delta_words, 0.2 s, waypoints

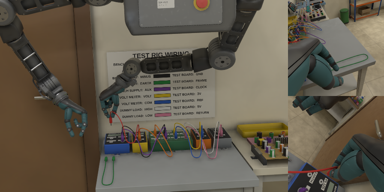R -158 453 1611, 0 99 14, -100 1 -4, 0, tips 15 38 125, 16 55 125, 7 45 64, -10 42 57. L -271 471 1435, 2 91 -41, -100 0 -4, 7, tips 15 -31 125, 15 -62 126, 7 -44 74, -10 -40 66. Base. Camera 610, -1 23 97, 100 4 0

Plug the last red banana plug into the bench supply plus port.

R left 3 down 21 away 24 tipnear 7 cw 1t501507498i502492497m500499500r500499500 L right 0 close 1t500500500i500500500m500500500r500500500 B500500500
